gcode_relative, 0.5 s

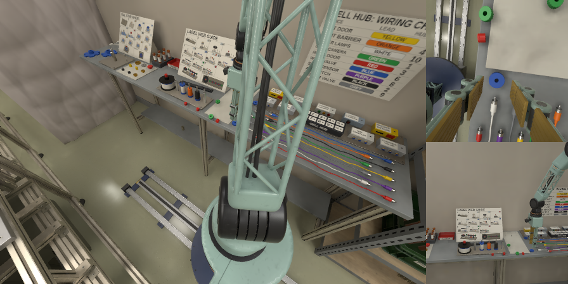R 298 -433 78, 1 0 -100, 1 -100 0, 52. Base. Camera 25 148 612, 37 -51 -77, -81 -59 0

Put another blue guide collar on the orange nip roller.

G91 G1 X-0.9 Y1.2 Z-19.9
